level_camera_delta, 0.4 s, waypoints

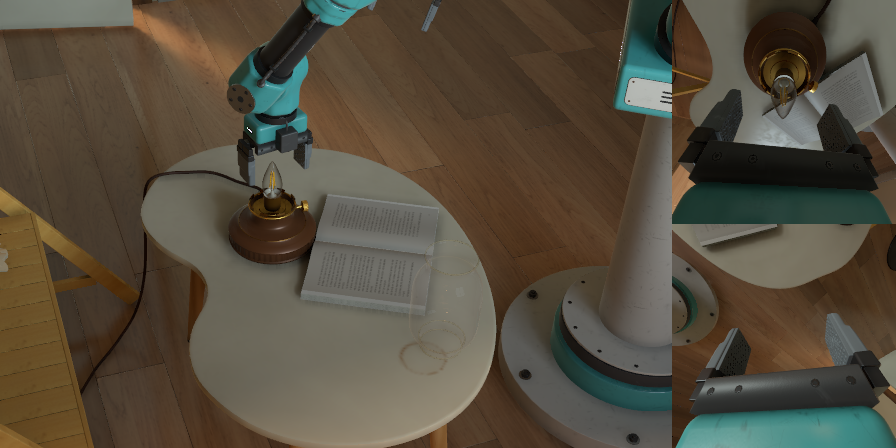R 150 960 1836, -31 93 -21, -94 -26 22, 94. L -64 1106 1550, -1 100 -1, 85 2 53, 94. Camera 1265, 2 62 78, 100 -4 0

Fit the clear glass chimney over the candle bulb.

R500500500 L574438439467464513500
